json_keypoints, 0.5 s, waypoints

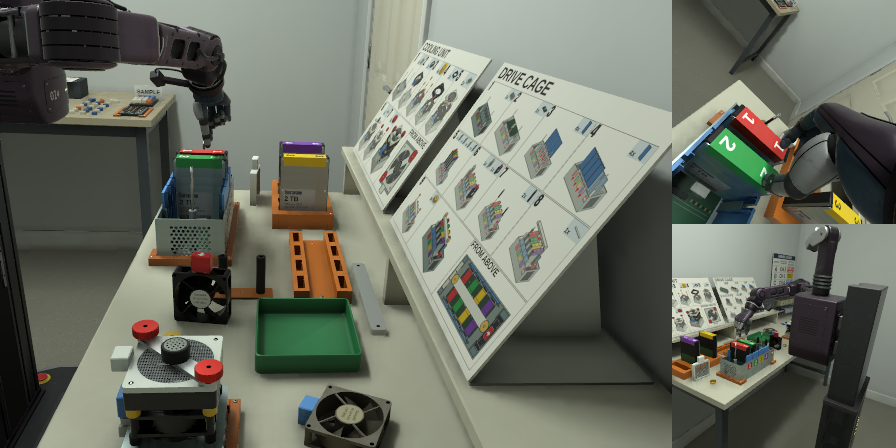R 409 -51 189, 8 1 -100, 1 100 1, 21, tips 13 17 104, 13 63 105, 5 37 62, -8 34 55, -18 33 50. Base. Camera 523 -1162 458, 12 92 -37, 99 -11 6
{"arm": {"points": [399.0, -51.8, 308.1, 408.4, -71.3, 188.4, 408.7, -30.7, 188.7], "thumb": [12.8, 16.6, 104.5], "index": [12.8, 62.7, 105.0], "middle": [5.0, 36.9, 62.0], "ring": [-7.9, 33.5, 55.0], "little": [-17.6, 32.8, 49.8]}, "base": [0.0, 0.0, 0.000]}

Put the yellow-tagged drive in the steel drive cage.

{"arm": {"points": [585.2, -16.6, 302.1, 593.3, -36.9, 182.4, 593.6, 3.7, 182.4], "index": [12.7, 62.5, 106.2], "middle": [5.1, 36.4, 62.0], "ring": [-7.9, 33.6, 54.9], "little": [-17.4, 33.3, 49.6]}, "base": [0.0, -0.1, 0.000]}
